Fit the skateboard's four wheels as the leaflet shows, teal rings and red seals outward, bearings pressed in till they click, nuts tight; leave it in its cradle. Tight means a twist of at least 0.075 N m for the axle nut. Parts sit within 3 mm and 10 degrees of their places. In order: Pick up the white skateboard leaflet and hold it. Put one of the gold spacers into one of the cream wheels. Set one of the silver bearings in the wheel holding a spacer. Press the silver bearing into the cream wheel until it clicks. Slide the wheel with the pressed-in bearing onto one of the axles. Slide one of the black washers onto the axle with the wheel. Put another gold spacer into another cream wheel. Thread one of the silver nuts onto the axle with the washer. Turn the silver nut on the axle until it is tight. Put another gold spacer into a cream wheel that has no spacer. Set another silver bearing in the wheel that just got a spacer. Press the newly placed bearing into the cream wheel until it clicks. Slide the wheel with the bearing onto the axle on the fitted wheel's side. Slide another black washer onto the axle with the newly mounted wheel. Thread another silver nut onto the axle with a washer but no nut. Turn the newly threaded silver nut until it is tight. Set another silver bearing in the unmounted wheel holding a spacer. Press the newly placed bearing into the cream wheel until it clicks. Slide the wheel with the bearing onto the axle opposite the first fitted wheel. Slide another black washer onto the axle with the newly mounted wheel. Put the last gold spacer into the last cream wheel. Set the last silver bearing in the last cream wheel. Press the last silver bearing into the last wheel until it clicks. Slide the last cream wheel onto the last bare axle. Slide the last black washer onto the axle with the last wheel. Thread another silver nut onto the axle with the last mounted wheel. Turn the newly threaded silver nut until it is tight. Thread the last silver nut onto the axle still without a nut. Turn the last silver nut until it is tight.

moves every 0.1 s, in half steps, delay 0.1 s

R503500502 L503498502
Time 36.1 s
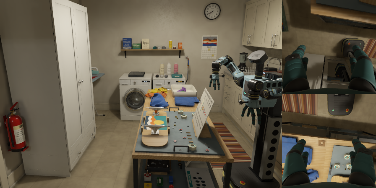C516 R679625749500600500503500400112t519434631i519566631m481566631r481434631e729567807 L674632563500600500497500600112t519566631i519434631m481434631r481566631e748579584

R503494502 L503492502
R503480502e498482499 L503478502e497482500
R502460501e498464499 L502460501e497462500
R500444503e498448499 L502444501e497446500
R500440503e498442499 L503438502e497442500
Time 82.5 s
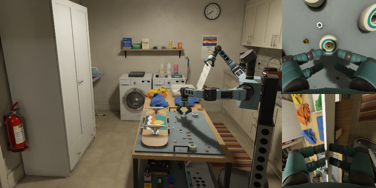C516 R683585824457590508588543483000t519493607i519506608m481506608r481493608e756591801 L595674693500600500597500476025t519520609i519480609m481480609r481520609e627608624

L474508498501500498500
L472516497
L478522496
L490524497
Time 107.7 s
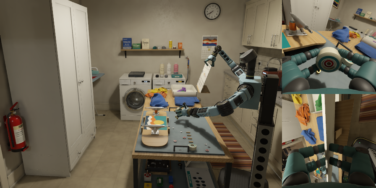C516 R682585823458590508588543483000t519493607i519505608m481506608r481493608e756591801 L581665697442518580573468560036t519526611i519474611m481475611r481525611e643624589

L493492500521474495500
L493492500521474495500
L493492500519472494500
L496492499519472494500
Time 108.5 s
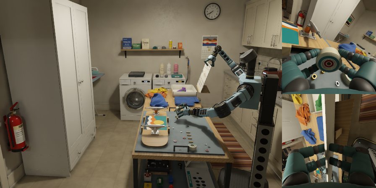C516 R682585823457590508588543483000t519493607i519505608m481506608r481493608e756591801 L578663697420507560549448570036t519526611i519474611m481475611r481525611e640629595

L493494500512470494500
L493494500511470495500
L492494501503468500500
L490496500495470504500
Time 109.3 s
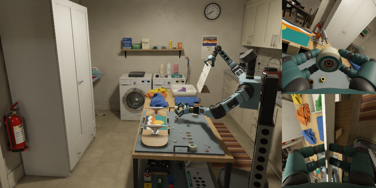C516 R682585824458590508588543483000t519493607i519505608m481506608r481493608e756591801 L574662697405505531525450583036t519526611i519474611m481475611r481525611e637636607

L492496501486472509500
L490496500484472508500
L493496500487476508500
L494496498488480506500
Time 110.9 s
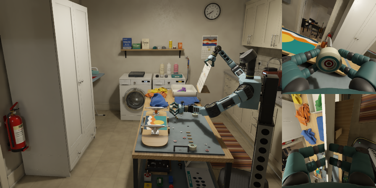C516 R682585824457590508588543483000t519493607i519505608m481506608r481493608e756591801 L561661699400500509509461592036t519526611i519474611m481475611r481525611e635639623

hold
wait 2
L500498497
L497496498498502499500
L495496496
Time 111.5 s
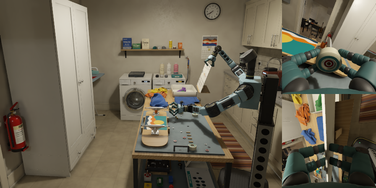C516 R683585824457590508588543483000t519493607i519505608m481506608r481493608e756591801 L560661699400500509509461592036t519526611i519474611m481475611r481525611e635639623

L494498498
L492498497
L492498497
L492498497
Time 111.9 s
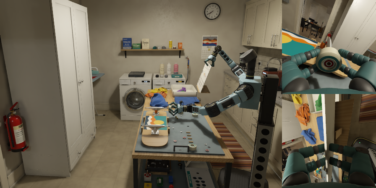C516 R683585824457590508588543483000t519493607i519505608m481506608r481493608e756591801 L559661699401500510509461592036t519526611i519474611m481475611r481525611e634638623

L492498497
L491498499
L491498499
L487498498
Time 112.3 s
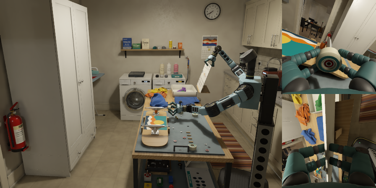C516 R683585824457590508588543482000t519493607i519505608m481506608r481493608e756591801 L558661700401500510509461592036t519526611i519474611m481475611r481525611e634638624

L485496497
L484496496
L484496496
L485496497
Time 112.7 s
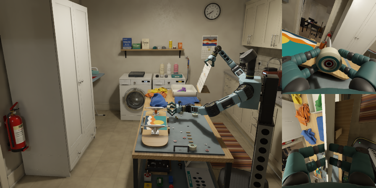C516 R682585824458590508588543482000t519493607i519505608m481506608r481493608e756591801 L556661700401500510509462592036t519526611i519474611m481475611r481525611e634638625

L486496495
L485496497
L484496496
L484496496
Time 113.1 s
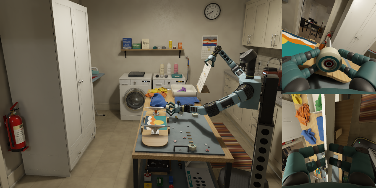C516 R683585824457590508588543483000t519493607i519505608m481506608r481493608e756591801 L554661700401500510509462592036t519526611i519474611m481475611r481525611e634638626

L486496495
L486496495
L488496496
L489496495
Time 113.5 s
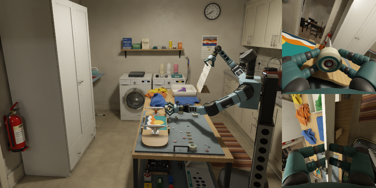C516 R683585824457590508588543482000t519493607i519505608m481506608r481493608e756591801 L551661701401500510509462592036t519526611i519474611m481475611r481525611e634638627

L491496496
L492496494
hold
hold
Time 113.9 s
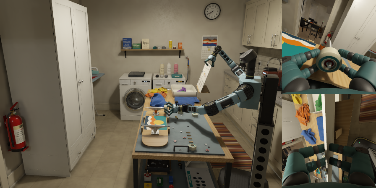C516 R682585824457590508588543483000t519493607i519505608m481506608r481493608e756591801 L549661701401500510509461592036t519526611i519474611m481475611r481525611e634638628

L499496494
hold
hold
L501498496t500496499i500507497m500507497r500493497
Lt500501500i500501500m500501500r500501500
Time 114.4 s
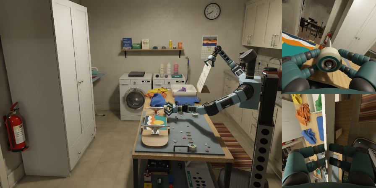C516 R683585824457590508588543482000t519493607i519505608m481506608r481493608e756591801 L549661701401500510509461592036t519526611i519474611m481475611r481525611e634638628

Lt500501501i500499501m500499501r500501501
L502498497t500503502i500496503m500497503r500503503
Lt500506506i500493506m500493506r500506506
Lt500507506i500492506m500491506r500508506
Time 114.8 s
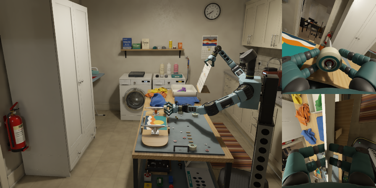C516 R682585824457590508588543483000t519493607i519505608m481506608r481493608e756591801 L549661701401500510509461592040t519528612i519472612m481474612r481527612e634638628

L512498497t500505504i500495503r500506504
L526498494t500501501i500499501m500497501r500502501
L544498494t500500499
L553498491
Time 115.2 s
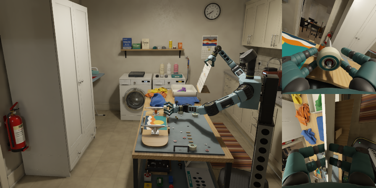C516 R682585824457590508588543483000t519493607i519505608m481506608r481493608e756591801 L551661700401500510509461592052t519534618i519466617m481466617r481534617e634638626

L550500492t500500499i500500499
L540500492
L525500496
hold
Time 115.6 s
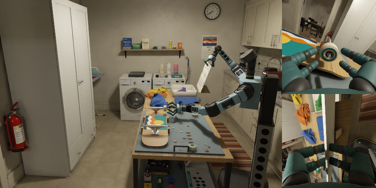C516 R683585824457590508588543483000t519493607i519505608m481506608r481493608e756591801 L558661700401501510509461592051t519533617i519466617m481466617r481534617e634638623

hold
L502498497
hold
hold
L511502485503496490500t500490493i500510493m500510492r500490492
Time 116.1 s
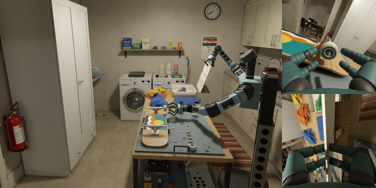C516 R683585824457590508588543483000t519493607i519505608m481506608r481493608e756591801 L560661700401500510509461592051t519533616i519467616m481466617r481534617e635639623

L522506474506492475500m500511492
L536510460509486460500t500490494i500510494m500510493r500490493
L546512450512484449500t500497498i500503498m500504498r500497498
L551514443514480443500t500498498i500504498m500504498r500497498
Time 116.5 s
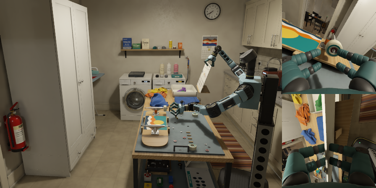C516 R683585824457590508588543483000t519493607i519505608m481506608r481493608e756591801 L564663694402518505497457590030t519523610i519476610m481476610r481524610e635638618

L552514441513480441500t500497499m500504499r500496499
L552516441514480439500t500496498i500506497m500505497r500494497
L552516441514480439500t500493497i500510495m500509495r500490495
L552516441514480439500t500499500i500503499m500503499r500498499
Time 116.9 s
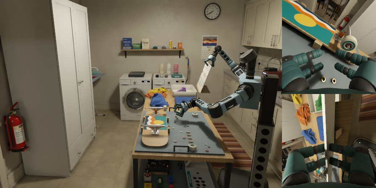C516 R683585824457590508588543483000t519493607i519505608m481506608r481493608e756591801 L572666686411545498475455586024t519520608i519480608m481480608r481520608e635636613

L550516440513480438500i500498502m500499502r500502502
L550516440513478438500t500503502i500496503m500496503r500504503
L550516440513478438500
L550516440513478438500
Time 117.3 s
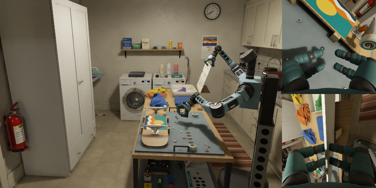C516 R683585823457590508588543483000t519493607i519505608m481506608r481493608e756591801 L581670675435576493449463578023t519520609i519481609m481481609r481519609e637633605

L550518440514480439500i500499500
L550518437514480439500
L549518439514480439500
L549518439514480439500
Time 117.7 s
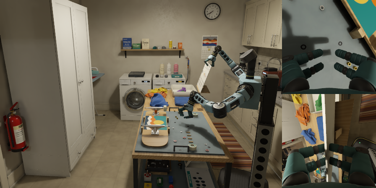C516 R682585823457590508588543483000t519493607i519505608m481506608r481493608e756591801 L590673666464593494431478569024t519520609i519480609m481480609r481520609e639630599

L547518442513480441500
L542514449513482448500
L532510459510486458500
Rt500509493i500487490 L522506474507490473500
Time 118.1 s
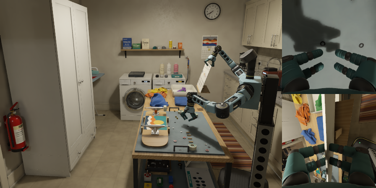C516 R682585823457590508588543483000t519493607i519505608m481506608r481493608e756591801 L597676658494600499420496560024t519520609i519480609m481480609r481520609e641629593

hold
hold
hold
hold
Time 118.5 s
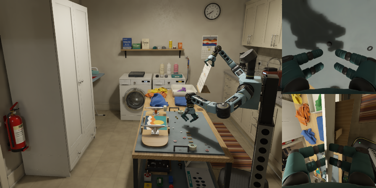C516 R682585823457590508588543483000t519492607i519505608m481506608r481493608e756591801 L599677656500600500419500558024t519520609i519480609m481480609r481520609e642629593

L501512498t500499500i500502499m500502499r500498499
L501524498t500496498i500506497m500506497r500494497
L501540498498502499500t500499500i500502499m500502499r500497499
L501546498t500496498i500506497m500506497r500494497
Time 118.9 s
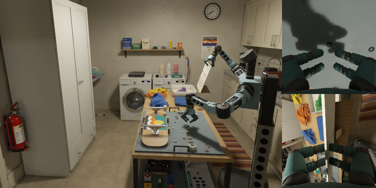C516 R682585823457590508588543483000t519492607i519505608m481506608r481493608e756591801 L599680656500600500419500558018t519518608i519483607m481483607r481516608e642630593

L503544500t500499500i500501500m500501500r500499500
L501536498t500496498i500505498m500505498r500495498
L502522497t500501501i500498502m500498502r500503502
hold
